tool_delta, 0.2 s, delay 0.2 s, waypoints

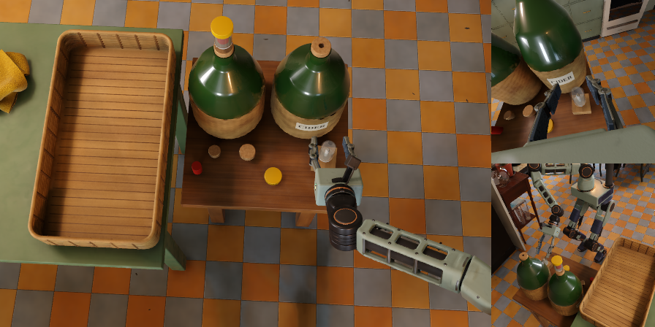R 198 1279 440, 1 58 82, 100 -1 -1, 62. Camera 1432, 0 96 30, 100 0 0

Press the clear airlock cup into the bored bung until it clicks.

R483501514500500500500
